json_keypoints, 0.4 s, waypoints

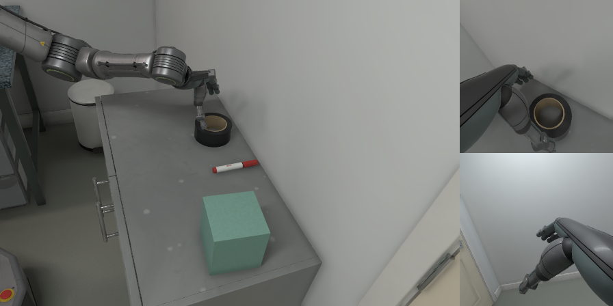R 582 -511 155, 89 14 -44, 35 -83 44, 114, tips 18 -13 147, 25 124 148, 5 125 149, -15 125 145, -33 123 122. L 640 698 89, 30 17 -94, 26 -96 -9, 114, tips 18 28 137, 25 -140 139, 5 -140 140, -15 -141 135, -34 -137 112. Camera 995 -117 689, -24 72 -65, 91 40 11
{"right": {"points": [475.5, -527.5, 207.5, 558.9, -455.1, 125.7, 605.3, -566.5, 184.3], "thumb": [17.7, -12.6, 147.0], "index": [25.1, 124.1, 148.4], "middle": [4.7, 124.6, 149.1], "ring": [-14.9, 125.1, 144.7], "little": [-33.4, 122.9, 122.4]}, "left": {"points": [603.9, 678.3, 201.8, 656.8, 633.7, 83.0, 622.2, 762.8, 94.9], "thumb": [18.2, 28.0, 137.4], "index": [25.0, -139.9, 138.9], "middle": [4.7, -140.1, 139.6], "ring": [-14.9, -141.0, 134.5], "little": [-33.5, -137.4, 111.6]}}

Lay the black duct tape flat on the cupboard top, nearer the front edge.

{"right": {"points": [474.3, -527.8, 207.7, 557.8, -455.4, 126.0, 604.1, -566.8, 184.7]}, "left": {"points": [629.7, 668.9, 161.7, 684.2, 626.3, 42.8, 647.2, 754.7, 55.6], "thumb": [18.1, 28.2, 137.3], "index": [25.0, -139.6, 139.1], "middle": [4.7, -139.2, 140.0], "ring": [-15.0, -141.1, 134.6], "little": [-33.1, -137.2, 111.9]}}
